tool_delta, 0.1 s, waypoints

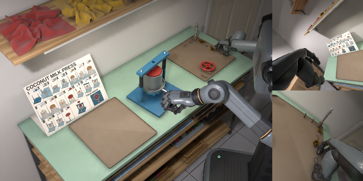R 590 1453 1838, 0 100 0, -47 0 88, 16, tips 18 24 108, 26 69 109, 6 44 75, -13 40 67. L 133 1004 910, -33 94 7, 92 34 -20, 24, tips 17 -18 124, 26 -74 125, 6 -44 75, -13 -40 66. Base. Camera 2236, 0 70 71, 100 0 0

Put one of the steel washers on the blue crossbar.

R500500501499501499501t500500500i500500500m500500501r500500501 L500499501500500500501t500501500i499500500m500500500r500500500 B500500500
